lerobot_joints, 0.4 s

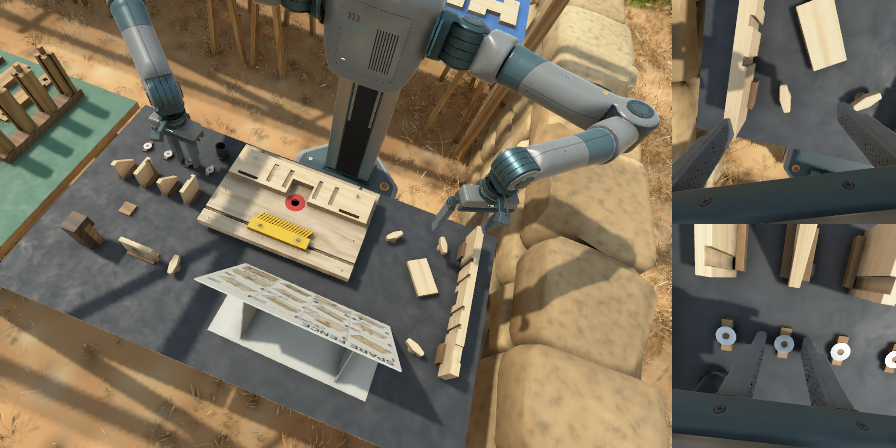R joints 104 65 -123 115 -94 69 -131, 509 -400 819, 0 0 -100, 0 -100 0, 44. L joints 105 73 -103 123 -86 89 71, 470 407 942, 0 0 -100, 38 -93 0, 128. Torso joints 657. Base. Camera 1047 154 1748, -48 -6 -87, -34 93 13
{"right_j1.pos": 103.6, "right_j2.pos": 64.6, "right_j3.pos": -123.3, "right_j4.pos": 114.8, "right_j5.pos": -93.8, "right_j6.pos": 68.5, "right_j7.pos": -131.0, "right_grip.pos": 34, "left_j1.pos": 104.9, "left_j2.pos": 72.9, "left_j3.pos": -102.7, "left_j4.pos": 122.6, "left_j5.pos": -85.6, "left_j6.pos": 89.2, "left_j7.pos": 71.3, "left_grip.pos": 100, "t1.pos": 657.2, "forward.pos": 0.0, "left.pos": 0.0, "turn_left.pos": 0.0}

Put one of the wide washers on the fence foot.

{"right_j1.pos": 103.7, "right_j2.pos": 64.6, "right_j3.pos": -123.3, "right_j4.pos": 114.8, "right_j5.pos": -93.7, "right_j6.pos": 68.6, "right_j7.pos": -131.1, "right_grip.pos": 1, "left_j1.pos": 104.9, "left_j2.pos": 72.9, "left_j3.pos": -102.7, "left_j4.pos": 122.6, "left_j5.pos": -85.6, "left_j6.pos": 89.2, "left_j7.pos": 71.3, "left_grip.pos": 100, "t1.pos": 657.2, "forward.pos": 0.0, "left.pos": 0.0, "turn_left.pos": 0.0}
